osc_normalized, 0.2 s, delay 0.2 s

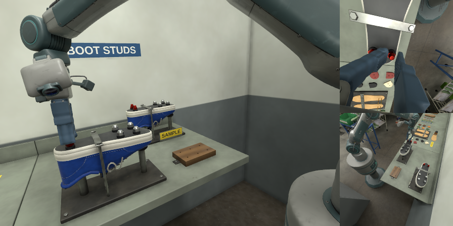R 570 354 199, -13 4 -99, -95 29 14, 20. Camera 88 420 353, 74 -63 -25, -66 -75 -7

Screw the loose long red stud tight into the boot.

[0.011, -0.024, -0.002, -0.001, 0.000, 0.651, 0.55]
